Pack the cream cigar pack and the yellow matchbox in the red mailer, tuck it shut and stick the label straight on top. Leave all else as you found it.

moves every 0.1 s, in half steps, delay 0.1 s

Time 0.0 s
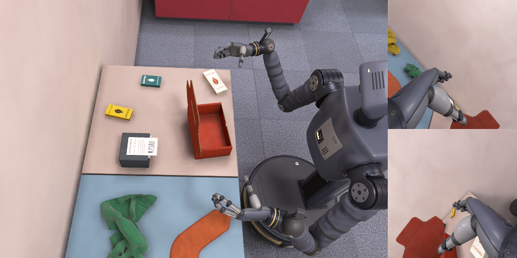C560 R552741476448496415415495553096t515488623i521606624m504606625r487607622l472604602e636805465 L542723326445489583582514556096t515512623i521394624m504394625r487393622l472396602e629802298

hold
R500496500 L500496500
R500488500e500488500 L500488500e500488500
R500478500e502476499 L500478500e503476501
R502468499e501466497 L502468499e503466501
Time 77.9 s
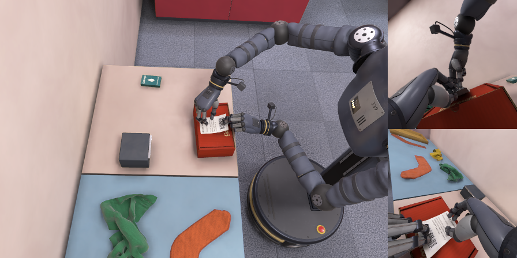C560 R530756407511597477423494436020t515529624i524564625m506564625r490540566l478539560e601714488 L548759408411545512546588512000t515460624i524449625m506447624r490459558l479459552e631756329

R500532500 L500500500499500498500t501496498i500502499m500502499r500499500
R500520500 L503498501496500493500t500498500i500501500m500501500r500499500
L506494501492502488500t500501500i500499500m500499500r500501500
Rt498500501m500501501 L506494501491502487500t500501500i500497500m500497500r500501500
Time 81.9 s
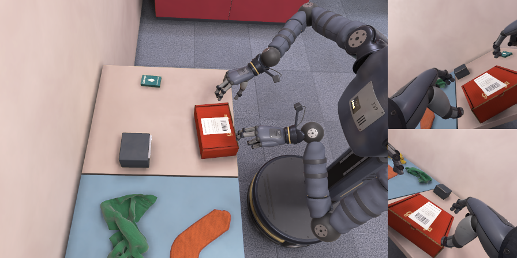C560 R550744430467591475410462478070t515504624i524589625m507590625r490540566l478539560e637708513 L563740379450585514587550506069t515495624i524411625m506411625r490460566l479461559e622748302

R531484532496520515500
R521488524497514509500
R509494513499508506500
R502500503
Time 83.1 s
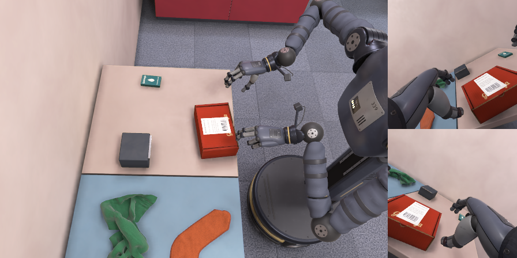C560 R557741439453585479414450493070t515504624i524589625m507590625r490540566l478539560e647703517 L563740379450585514586550506069t515495624i524411625m506411625r490460566l479461559e622748302

hold
hold
hold
hold
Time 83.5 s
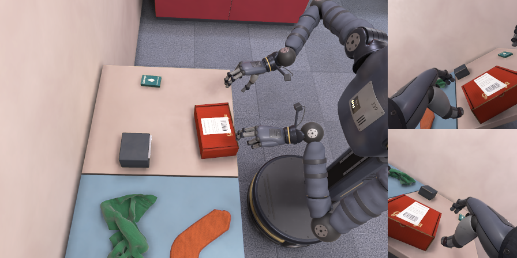C560 R557741439453585479413450493070t515504624i524589625m507590625r490540566l478539560e647703517 L563740379450585514586550506069t515495624i524411625m506411625r490460566l479461559e622748302

done
